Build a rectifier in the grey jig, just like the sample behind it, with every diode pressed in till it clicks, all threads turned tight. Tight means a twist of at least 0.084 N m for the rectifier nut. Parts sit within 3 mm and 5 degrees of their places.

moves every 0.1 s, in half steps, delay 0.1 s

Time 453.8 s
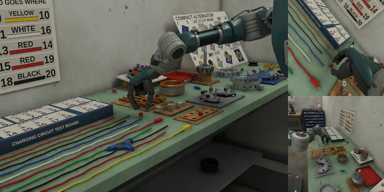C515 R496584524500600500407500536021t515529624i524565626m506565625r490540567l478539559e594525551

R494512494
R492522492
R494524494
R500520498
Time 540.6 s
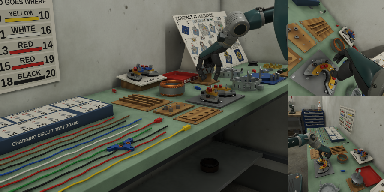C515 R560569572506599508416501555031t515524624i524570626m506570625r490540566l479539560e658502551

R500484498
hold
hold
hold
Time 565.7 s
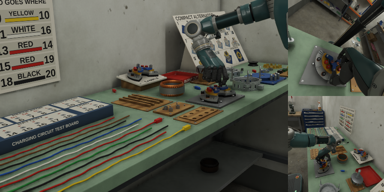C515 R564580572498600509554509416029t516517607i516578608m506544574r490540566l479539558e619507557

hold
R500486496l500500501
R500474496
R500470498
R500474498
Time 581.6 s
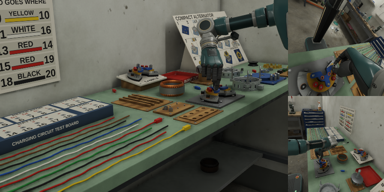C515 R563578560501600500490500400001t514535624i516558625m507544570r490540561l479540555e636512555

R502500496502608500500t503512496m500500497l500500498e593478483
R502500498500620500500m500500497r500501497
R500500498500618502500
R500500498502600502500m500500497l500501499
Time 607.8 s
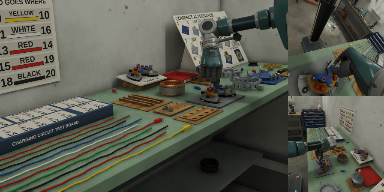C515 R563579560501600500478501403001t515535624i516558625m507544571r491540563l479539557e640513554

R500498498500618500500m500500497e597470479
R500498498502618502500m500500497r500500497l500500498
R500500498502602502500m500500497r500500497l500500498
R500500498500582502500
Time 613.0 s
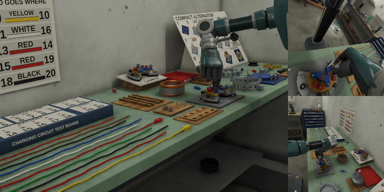C515 R563579560500600500493500400001t514535624i516558626m506544569r490540561l480539555e634514555

R502500498502596500500m500500497r500500497l500500498
R502500498502614500500e595474483
R502500498500620500500t503511497m500500497r499501498l500501498
R502498498500612502500
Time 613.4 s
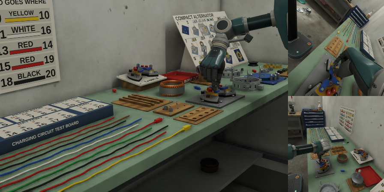C515 R563579560501600500433501426001t513535624i517558626m506544566r491540558l479539553e647512553

R502498498502594502500t504511497m500500497r500501498
R500500496502578500500
R500500496500572500500m500501498r500501499l500501499
R500500496500568500500
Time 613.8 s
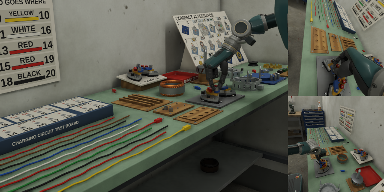C515 R564579560501600500401501489001t514534624i517557626m506545563r490541557l479540552e662505548

R500500496502564500500
R500500494502564500500i501489496r499501499l500501500
R500500494500566500500
R500500496500572500500
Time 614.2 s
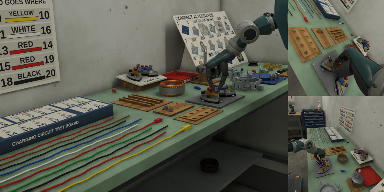C515 R564579560501600500407501536002t514534624i516557625m506545562r490542556l478542551e665504547

R500500496502576500500e488532501
R500500496502584500500
R498500496500600500500
R498500496500610500500t505512496
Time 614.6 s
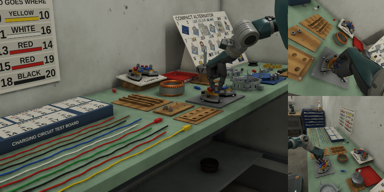C515 R564579560500600500445500584002t514535624i516557625m506545562r489543556l478542551e659513548

R500498496502602498500
R500498496502584498500e428550506
R500498496502550498500
R500498498500522498500t502508498i501492498
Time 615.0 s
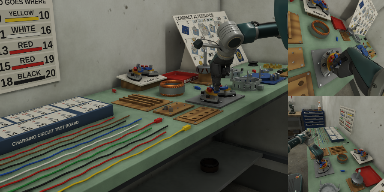C515 R564579560499600501501499600002t515534624i516557625m506545562r489543556l478542551e646523549

Rt501503499i500498499
Rt500499500i500501500
Ri500502500
Rt501499500i500502500
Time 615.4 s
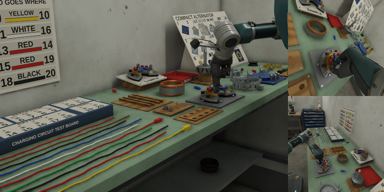C515 R564579560500600500504500600005t514532624i516559626m506545562r489543556l478542551e645524549

Rt501498500i500503500
Rt501495500i499506500m500500502r500499502l500499501
Rm500500504r500499504l501498503
Rt500498500m500499508l501498506
Rm500499504r500499506
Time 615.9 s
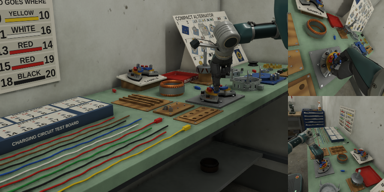C515 R564579560500600500504500600012t515528624i515565626m506545565r490541559l478540553e645524549

Rm500498505
Rm500499504r500499505l500500502
Rm500500505r500500502l500500502
Rm500500502r500500502
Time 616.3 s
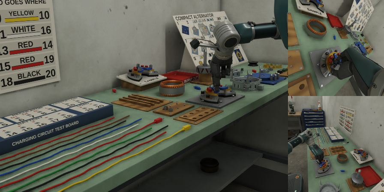C515 R564579560500600500504500600011t515528624i515566626m507543572r490540565l478540558e645524549

Rm500501502
R500496496
R500480496
R496464494500496500500
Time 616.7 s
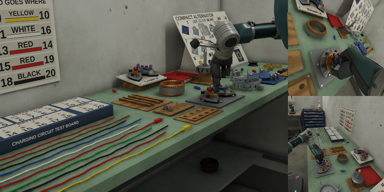C515 R564578560500600500504500600011t515528624i515566626m507544574r490540566l478540559e645524549

R481464485500482500500
R465474474500468500500
R450486465500456500500
R444494461500448500500
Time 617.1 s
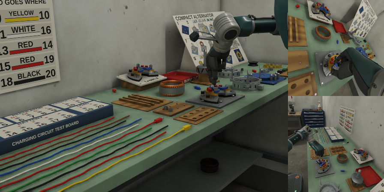C515 R559572557500600500487500599012t515528624i515566626m507544574r490540566l478540559e643523550

R442498461500446500500
R444500461500446500500
R444500459500446502500e482496505
R444500461500448502500
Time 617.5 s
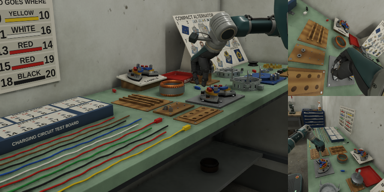C515 R546572549501600500450500586012t515528624i515566626m507544574r490540566l478540559e639524551

R444498461500448502500
R444498459500446500500
R444500461500446500500
R444502461498448502500
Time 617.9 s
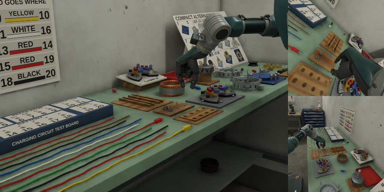C515 R534572541501600501420500560012t515528624i515566626m507544574r490540566l478540559e634524552

R450506465498448502500
R456514468500450500500
R465532474500464500500
R473544479500478502500e478512495
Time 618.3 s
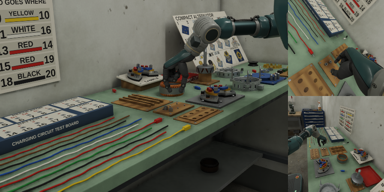C515 R523575534501600500403501525012t515528624i515566626m507544574r490540566l478540559e625525552

R485544485500490502500
R494534492
R500520496
hold
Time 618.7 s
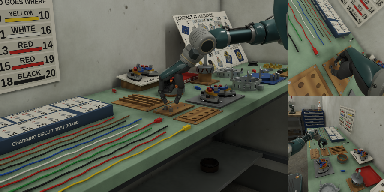C515 R520583532500600500402500521012t515528624i515566626m507544574r490540566l478540559e624528551

hold
hold
R498510498500498500500
R498522500500496500500
R498526498500496500500
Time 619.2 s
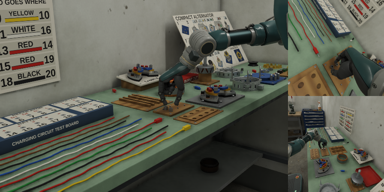C515 R520585532500600500402500520012t515528624i515566626m507544574r490540566l478540559e624528550

R500522498
R500514498
hold
hold
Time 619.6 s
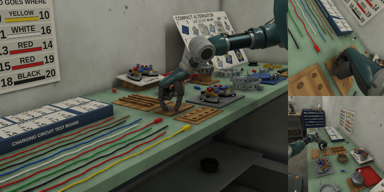C515 R520589532500600500402500519012t515528624i515566626m507544574r490540566l478540559e623530550

Rt500503500i500496500
Rt500505500i501494500
Rt500505500i501493500
Rt500505500i501493500
Rt500504500i500494500
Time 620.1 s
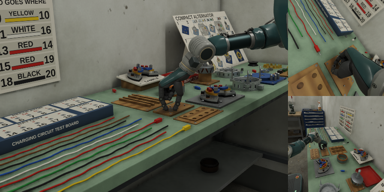C515 R520589532500600500402500519004t515533624i516560626m507544574r490540566l478540559e623530550

Rt500502499i500497499
Rt501506498i501493497m500500498r500500499l501500499
Rt501509497i502491496m500500497r500500497l501500497
Rm500500497
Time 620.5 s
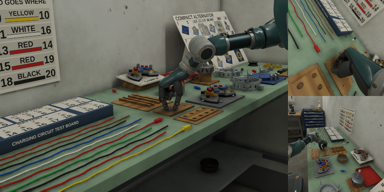C515 R520589532500600500402500519003t515533624i516558626m507544574r490540566l478540559e623530550

Rt501510497i501491497m500500497r500500497
Rm500500497r500500497l501501498
Rt501509498m500500497l501501498
Rm500500497r500500497l500500498
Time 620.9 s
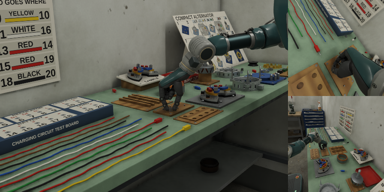C515 R520589532500600500402500519002t515534624i516557625m507544569r490540561l479540555e623530550

R502496496t501510497i502489497m500500497r500501497l500500498
R500482496t501512496i502489496m500500497l500500498
R502464500i502488496m500500497r500501498l500501498
R508442508m500500497r500501498
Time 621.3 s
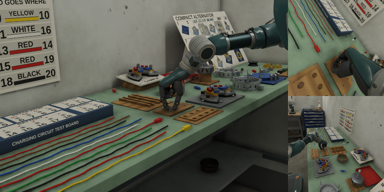C515 R520586532500600500402500519002t515534624i516557626m507544566r490541558l479540553e624528550

R517432515500496500500l500501499
R527442523500472498500
R534464530500448498500m500501499r500501499l500501499
R542482542500436500500
